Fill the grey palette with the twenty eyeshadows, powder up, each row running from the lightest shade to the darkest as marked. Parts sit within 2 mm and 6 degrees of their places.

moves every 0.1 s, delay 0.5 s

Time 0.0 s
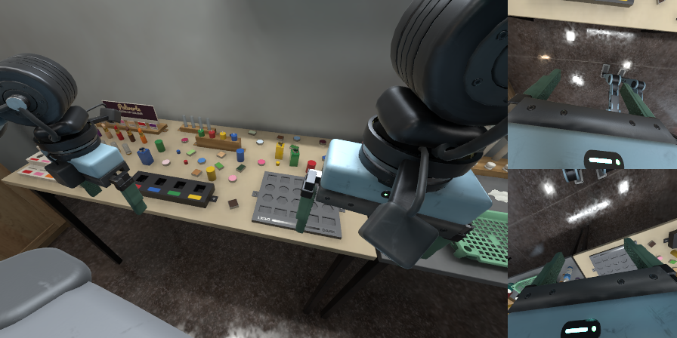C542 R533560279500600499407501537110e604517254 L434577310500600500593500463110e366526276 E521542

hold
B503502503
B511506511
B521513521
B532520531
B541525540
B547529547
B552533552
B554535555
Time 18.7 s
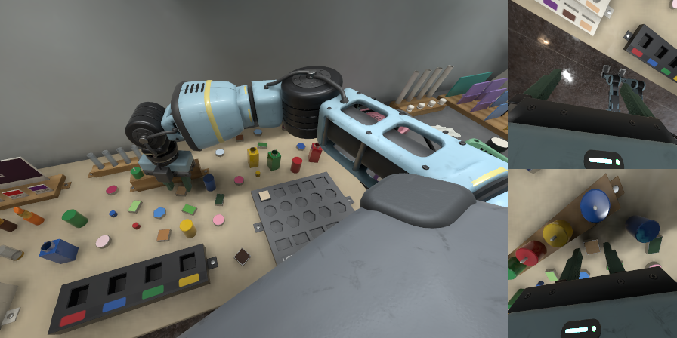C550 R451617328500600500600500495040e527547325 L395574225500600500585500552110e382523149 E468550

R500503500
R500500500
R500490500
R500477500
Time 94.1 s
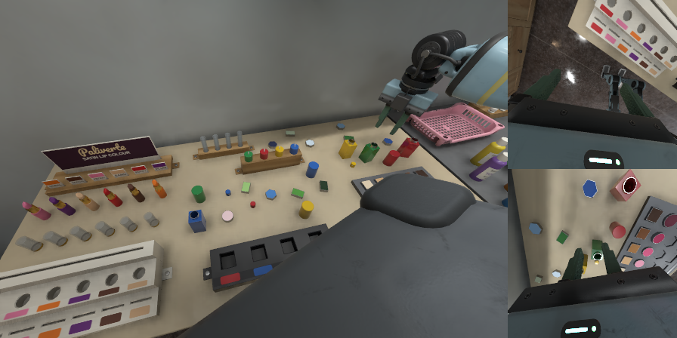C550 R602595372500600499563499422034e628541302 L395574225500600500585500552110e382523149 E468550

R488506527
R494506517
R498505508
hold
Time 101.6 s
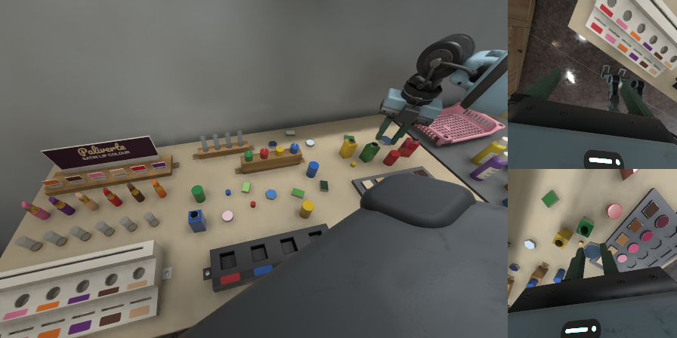C550 R597594347500600500589500454028e641541280 L395574225500600500585500552110e382523149 E468550

R506520461499495500500
R504515473500496500500
R503512485
R501509494
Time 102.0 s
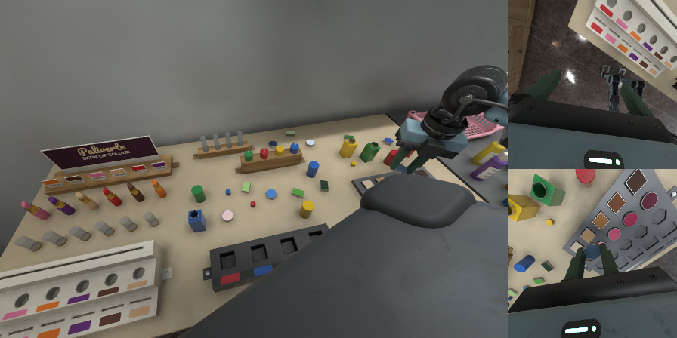C550 R601602325500600501593500464028e646541260 L395574225500600500585500552110e382523149 E468550

R500506499
hold
hold
R500500500
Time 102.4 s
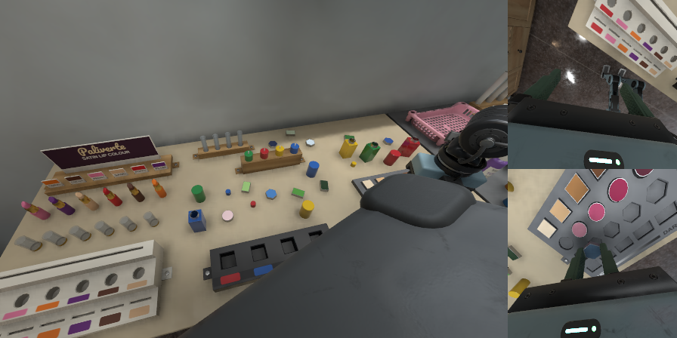C550 R603609310501600500595500470028e646539248 L395573225500600500585500552110e382523149 E468550

hold
hold
R500505501
R500511502500499500500
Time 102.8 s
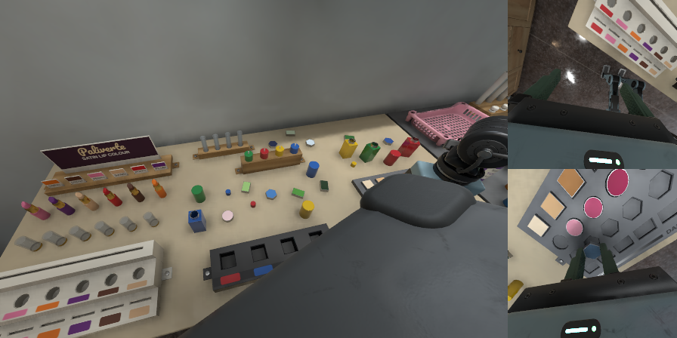C550 R603611310500600500595500470028e646539248 L395574225500600500585500552110e382523149 E468550

R500513502
R501511501e500504503
R501508500
R500505500
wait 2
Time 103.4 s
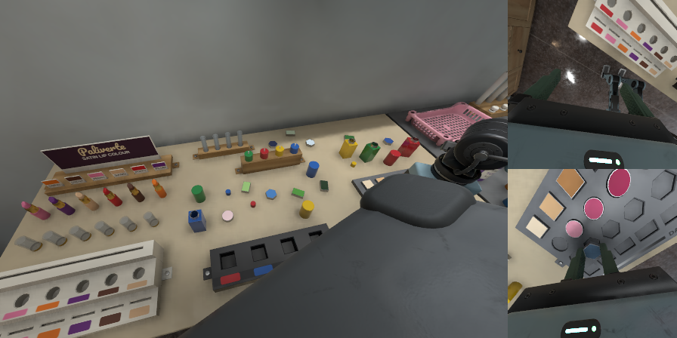C550 R603614310500600500596500471028e646539250 L395574225500600500585500552110e382523149 E468550

hold
hold
R500500501500500500505
hold
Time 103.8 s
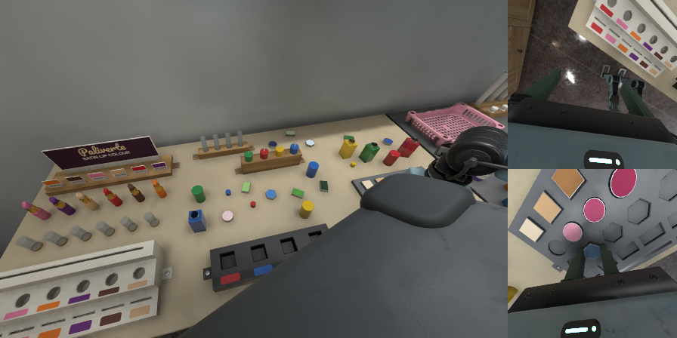C550 R603617310501600500596499471028e646541251 L395574225500600500585500552110e382523149 E468550

hold
R500500500
hold
R500498500
R498493500
